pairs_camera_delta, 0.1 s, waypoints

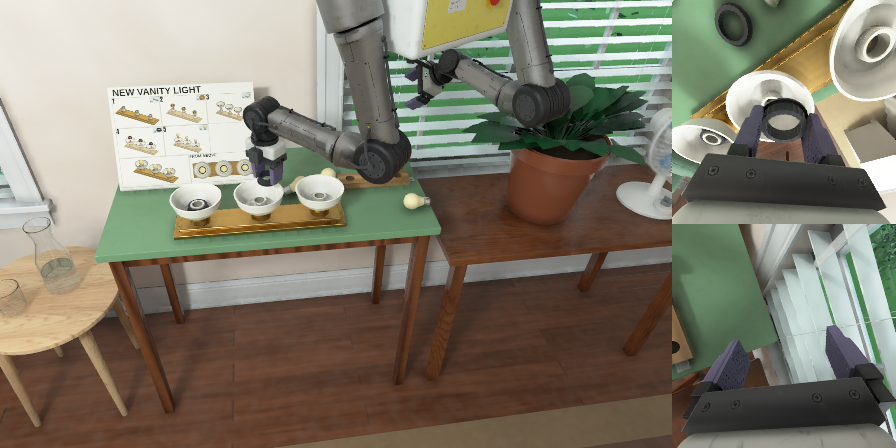R 236 -418 1541, -61 23 76, 5 -94 33, 94. L -180 -131 1300, -2 78 63, 82 37 -43, 49. Base. Camera 874, 2 -78 -63

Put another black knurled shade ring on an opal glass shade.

R: position x=+1 y=+0 z=+1 rotation rx=-0.2 ry=-0.1 rz=+0.1 | L: position x=-28 y=+40 z=+21 rotation rx=-0.2 ry=-9.9 rz=-7.7 grip=-8 | base forward=+0 left=+0 turn_left=+0.0
